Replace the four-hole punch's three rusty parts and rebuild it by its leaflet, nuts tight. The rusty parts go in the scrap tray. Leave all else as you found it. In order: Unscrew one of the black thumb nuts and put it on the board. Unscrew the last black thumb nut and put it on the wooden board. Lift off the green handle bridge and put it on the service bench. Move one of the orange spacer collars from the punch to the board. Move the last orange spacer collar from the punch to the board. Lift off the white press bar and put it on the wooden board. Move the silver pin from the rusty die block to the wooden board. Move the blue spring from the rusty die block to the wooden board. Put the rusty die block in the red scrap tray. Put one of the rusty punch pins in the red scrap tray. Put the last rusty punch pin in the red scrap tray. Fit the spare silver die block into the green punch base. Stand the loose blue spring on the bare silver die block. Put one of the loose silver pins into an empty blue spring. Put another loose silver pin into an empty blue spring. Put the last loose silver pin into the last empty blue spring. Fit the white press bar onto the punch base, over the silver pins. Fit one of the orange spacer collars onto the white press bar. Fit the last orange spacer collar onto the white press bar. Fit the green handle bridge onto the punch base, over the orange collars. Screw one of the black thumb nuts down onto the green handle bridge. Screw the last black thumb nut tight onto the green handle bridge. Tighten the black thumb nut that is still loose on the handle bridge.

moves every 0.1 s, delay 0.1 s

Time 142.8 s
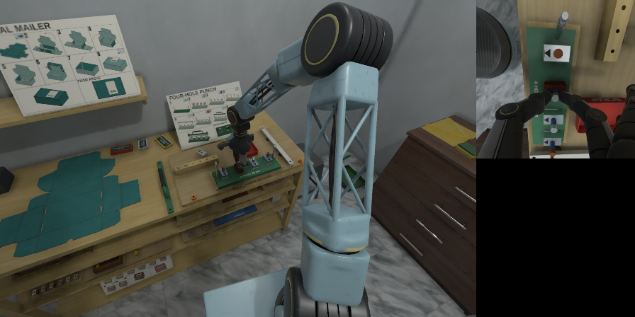C545 R501685426498600504461495592012t500480676i530624657m500515679r470625657e546534354

R500495500t500512495i500492506m500481491r500493506
R500491500t500512495i500492506m500481492r500492506
R500488500i500492506r500492506
R500483500i500492505r500492506
R500479500i500492505r500492505
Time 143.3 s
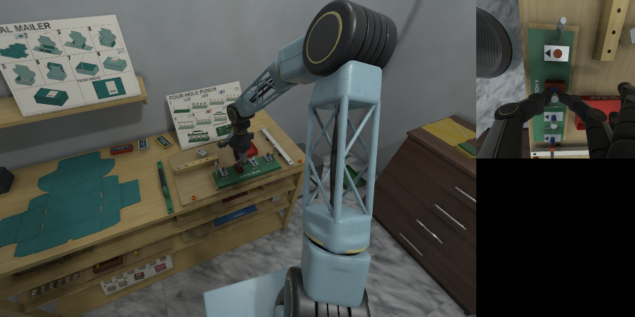C545 R501680426498600504462495592009t500481675i530613666m500514677r470613666e547531350

R500478500i500492505r500492505
R498479500i500492505r500492505
R488483501i500492505r500492504
R476489503i500491504
R461499504e484507511
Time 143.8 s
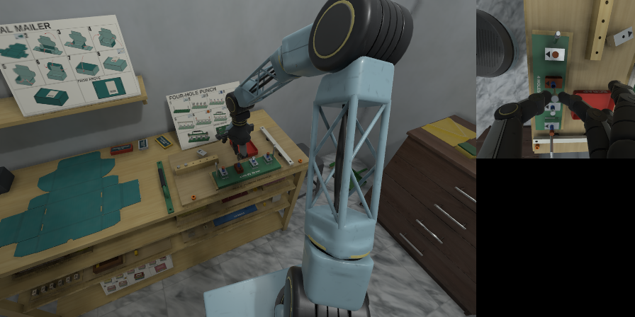C545 R497670427498600505461495592009t500481675i530601673m500514677r470601674e545528347

R451507505i500495502r500496502e478513518
R447511506e473516519
R447511506e471517518
R447510505
R447511505
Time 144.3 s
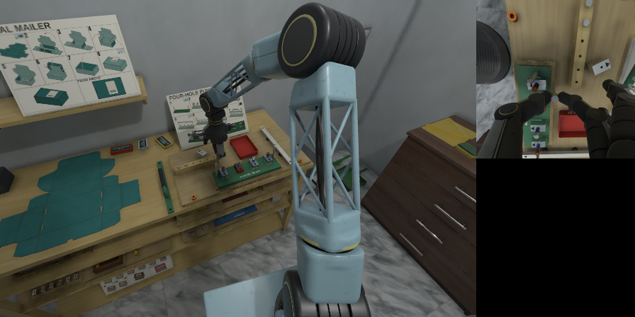C545 R471674430498600504462496592009t500481675i530595676m500514677r470596676e530537357

R449511505
R452510506
R463507504
R475505502
R488502501
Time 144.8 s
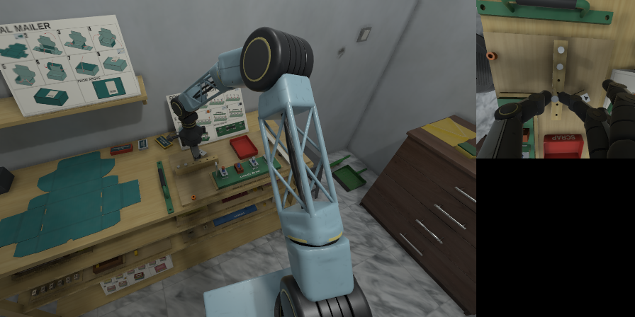C545 R446679432499600504461496592009t500481675i530595676m500514677r470596676e516546363

hold
hold
hold
hold
hold
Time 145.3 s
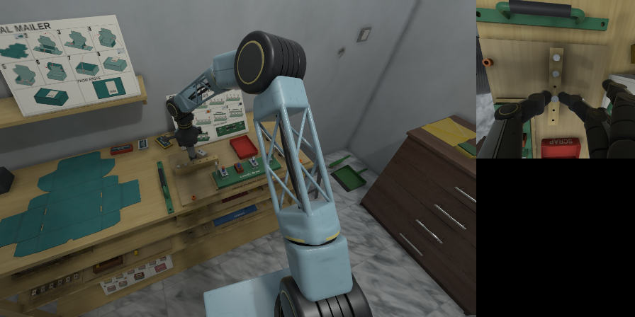C545 R444679433498600505461495592009t500481675i530595676m500514677r470596676e515546363

hold
R500501500
R500503501500500501500
R500505502499500501500
R500505502
R500505501
R500505500
